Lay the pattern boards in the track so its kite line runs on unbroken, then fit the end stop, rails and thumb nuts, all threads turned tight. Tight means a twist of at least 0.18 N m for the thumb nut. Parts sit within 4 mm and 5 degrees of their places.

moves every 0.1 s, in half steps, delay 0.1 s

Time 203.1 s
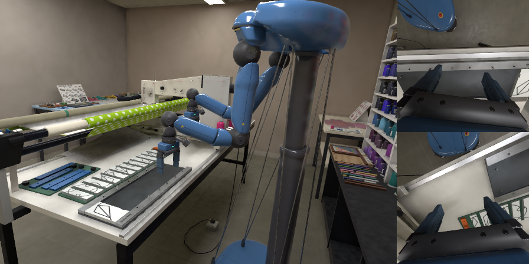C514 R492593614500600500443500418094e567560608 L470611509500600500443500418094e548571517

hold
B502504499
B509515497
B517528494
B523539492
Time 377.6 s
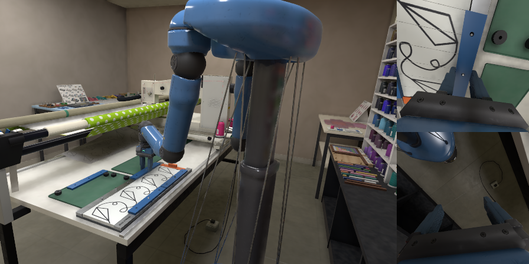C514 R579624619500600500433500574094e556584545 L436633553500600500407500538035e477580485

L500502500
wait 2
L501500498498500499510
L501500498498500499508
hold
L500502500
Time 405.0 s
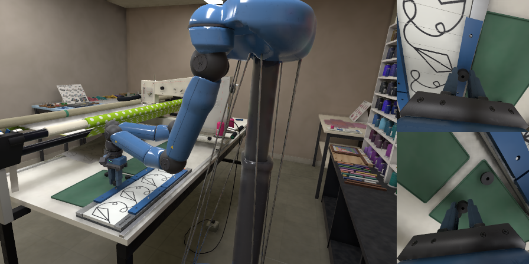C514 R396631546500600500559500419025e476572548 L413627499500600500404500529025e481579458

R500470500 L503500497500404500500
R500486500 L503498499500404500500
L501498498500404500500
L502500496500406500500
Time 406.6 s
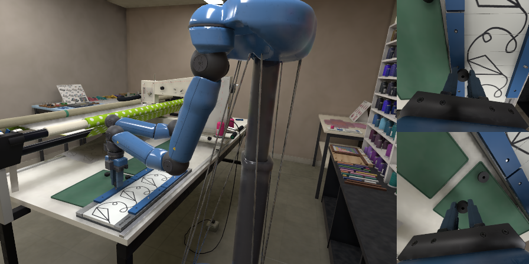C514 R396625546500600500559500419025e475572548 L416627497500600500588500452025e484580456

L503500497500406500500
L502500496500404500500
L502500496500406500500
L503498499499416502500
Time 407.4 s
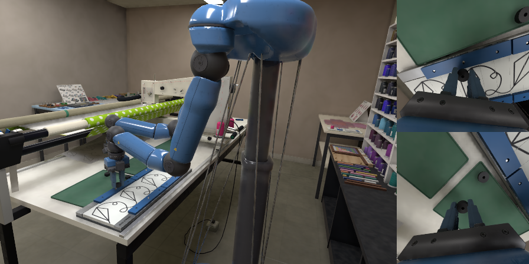C514 R396625546500600500559500419025e475572548 L417627496500600500576500565025e485580456

L500508500
hold
L500500500500500500500
hold
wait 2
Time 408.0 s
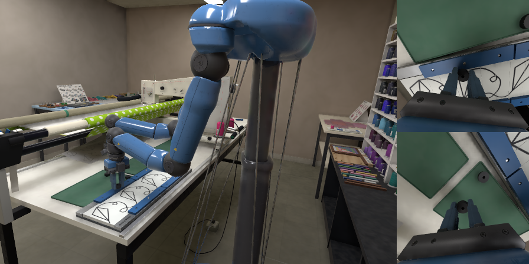C514 R396625546500600500559500419025e475572548 L416628496500600500572500569025e485580456

L495500506
L488502512
L487500514
L488500512
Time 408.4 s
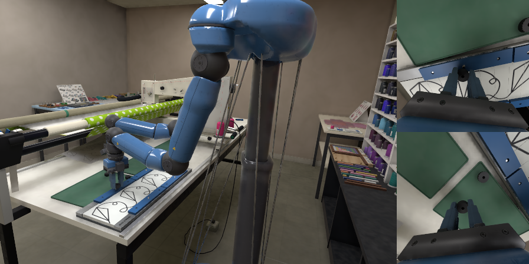C514 R396625546500600500559500419025e475572548 L415629497500600500572500569025e483580457

L491500509
L496502505
L499504502
L500508500
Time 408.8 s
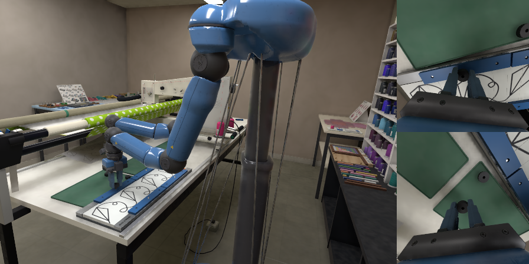C514 R396625546500600500559500419025e475572548 L413629499500600500572500569025e481579458

L500508500
L501508498
hold
hold
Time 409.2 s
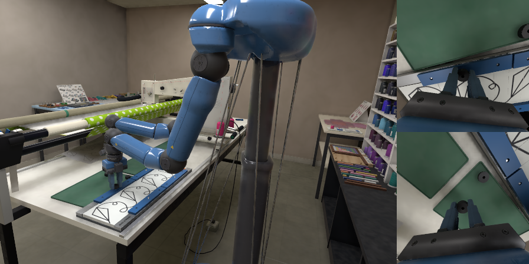C514 R396625546500600500559500419025e475572548 L413631499500600500572500569025e481579458

R521500497500480500500
R549500494500458500500
R581502491500434500500
R604502489500412500500
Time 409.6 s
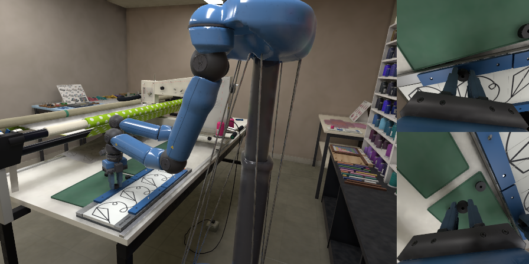C514 R403625545500600500575500434025e481575548 L413631499500600500572500569025e481579458

R616502488500402500500
R618502489501400498500
R618502489501400498500
R618502489501400498500
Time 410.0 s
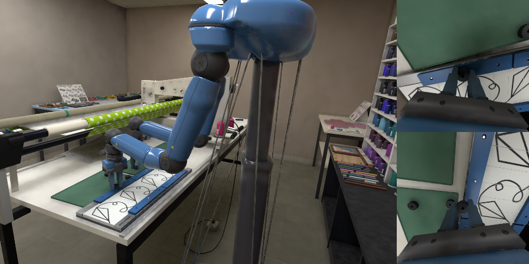C514 R428626542499600500600501503025e504583548 L413631499500600500572500569025e481579458

R618504489501400498500
R616504488499400497500
R616502488499400497500
R616502488500402500500
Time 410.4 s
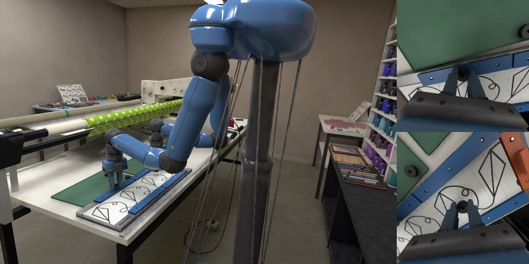C514 R455626539500600500570500572025e529584550 L413631499500600500572500569025e481579458

R604502489500410500500
R590502491498422499500
R565504493498442499500
R542508495501462498500
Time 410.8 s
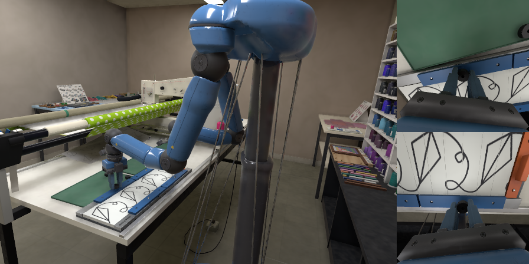C514 R477627537500600500513500599025e552579556 L413631499500600500572500569025e481579458

R523508498501482498500
R509506500500494500500
R501504498
hold
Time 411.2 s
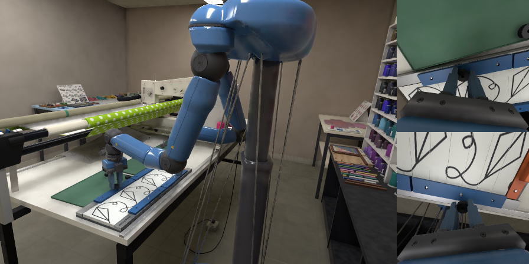C514 R481628537500600500500500600025e557576560 L413631499500600500572500569025e481579458

hold
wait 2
R489500499
R480500500
R478502499
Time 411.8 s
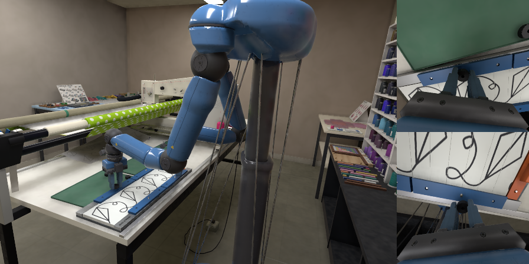C514 R480628536500600500500500600025e556577559 L413631499500600500572500569025e481579458

R483502499
R487500499
R494500499
R498504499
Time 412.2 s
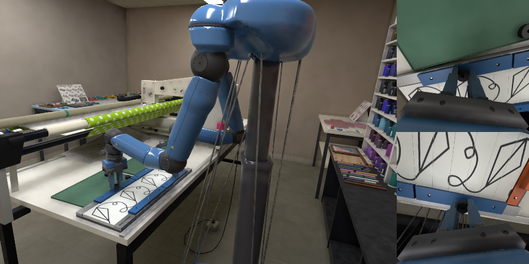C514 R476629536500600500500500600025e553579558 L413631499500600500572500569025e481579458

R498510499
R500510500
R501506498
R501502498
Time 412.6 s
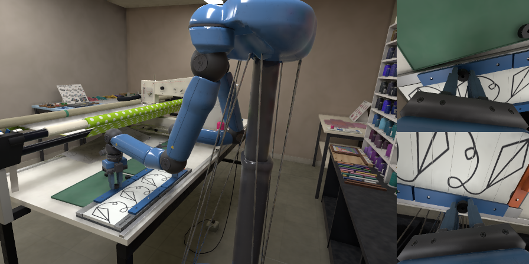C514 R476631536500600500500500600025e552579557 L413631499500600500572500569025e481579458

hold
hold
R501502498500548500500 L503502499500548500500
R501502498500598500500 L503502499500598500500
R501502498500616500500 L501502498500616500500
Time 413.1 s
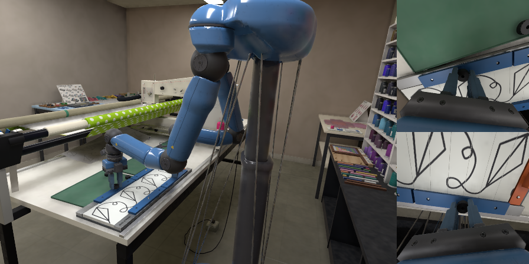C514 R476631536500600500525500597025e552579558 L413631499500600500587500549025e481579458

R501502498500618500500 L501502498500618500500
R501502498500616500500 L501502498500618500500
R501502498500618500500 L501502498500618500500
R501502498500618500500 L501502498500618500500
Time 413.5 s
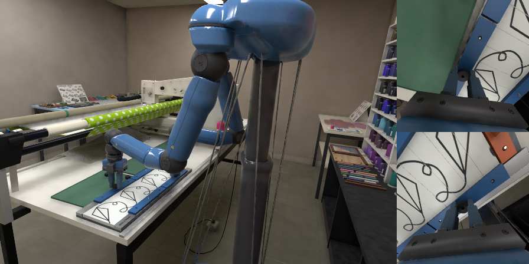C514 R476631536500600500586500552025e552579558 L413631499500600500596500473025e481579458

R501502498500616500500 L501502498498616499500
R501502498500618500500 L501502498498618499500
R501502498500618500500 L501502498500618500500
R499502497500618500500 L501502498500618500500
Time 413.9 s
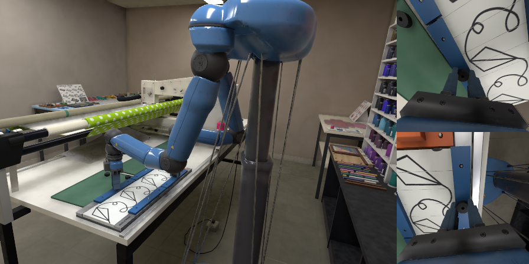C514 R476631536500600500589500455025e552579557 L413631499500600500529500404025e481579458

R499502497502618501500 L501502498498616499500
R499502497502618501500 L501502498500618500500
R498502499500618500500 L500502500500618500500
R500502500499618502500 L500502500498618499500
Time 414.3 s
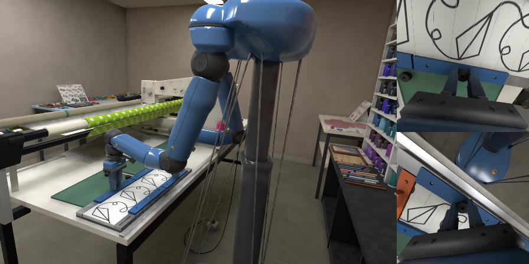C514 R476631536500600500532500405025e552579557 L413631499500600500453500412025e481579458

R500502500502618501500 L500502500500618500500
R500500500500616500500 L500502500500618500500
R501500498500616500500 L500502500500616500500
R501500498502618501500 L500502500500616500500
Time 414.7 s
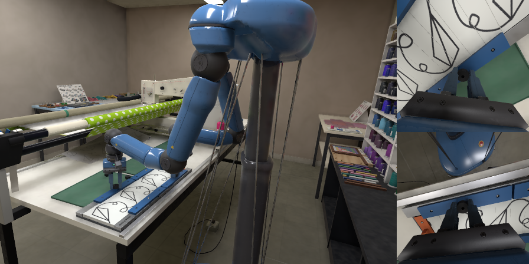C514 R476631536500600500437500422025e552579557 L413631499500600500400500492025e481579458

R500500500500616500500 L500502500500618500500
R500500500500616500500 L502502501500618500500
R500500500500618500500 L502502501500618500500
R500500500500616500500 L502500501500616500500
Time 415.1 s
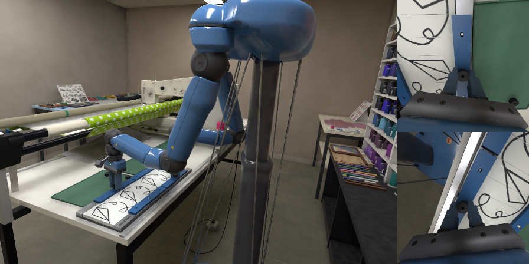C514 R476631536500600500401500489025e553579557 L413631499500600500424500565025e481579458

R501500498500616500500 L503500499500618500500
R501500498500616500500 L503500499500618500500
R501500498500608500510 L503500499500608500510
R500500500500566500508 L503500499500566500507
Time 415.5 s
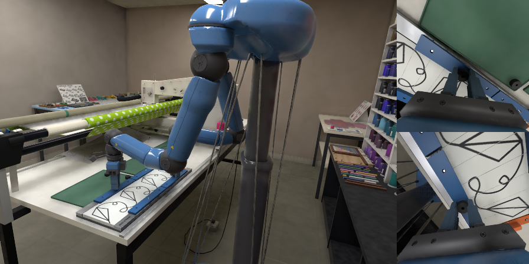C514 R476631536500600500429500571025e553579558 L413631499500600500503500600025e481579458

L503500499500520500500
R500500500500498500500 L503500499500498500500
R501500498500486500500 L500500500500486500500
R500500500500448500500 L499500502500448500500
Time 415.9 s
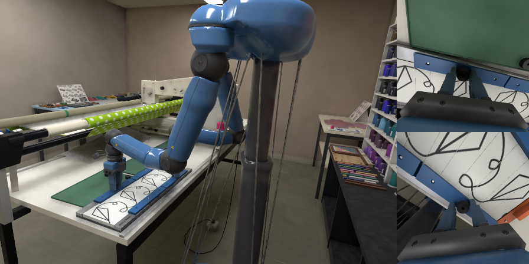C514 R476631536500600500450500587033e553579558 L413631499500600500529500596032e482579458

R500500500500406500500 L499500502500406500500
R500500500500386500500 L500498500500388500500
R500500500500384500500 L500498500500384500500
R500500500500384500500 L501500498500382500500
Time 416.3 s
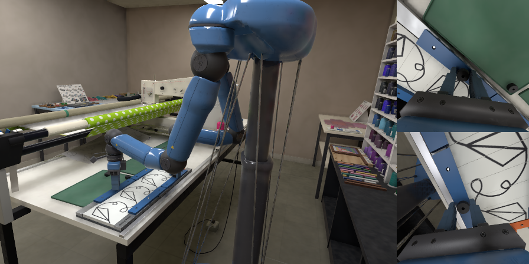C514 R476631536500600500410500544033e553579558 L413631499500600500471500596032e481579458

R500500500500384500500 L500500500500382500500
R500500500500384500500 L500500500500384500500
R500500500500382500500 L500500500500384500500
R500498500501384498500 L500500500500384500500
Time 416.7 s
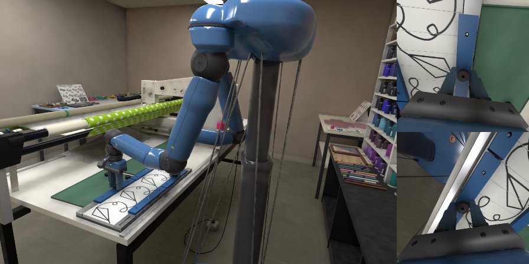C514 R476631536500600500415500448033e553579558 L413631499500600500403500526032e482579458

R500498500501384498500 L500498500500384500500
R500500500500384500500 L500498500498384499500
R500500500500384500500 L500500500498384499500
R500500500500382500500 L500500500500384500500
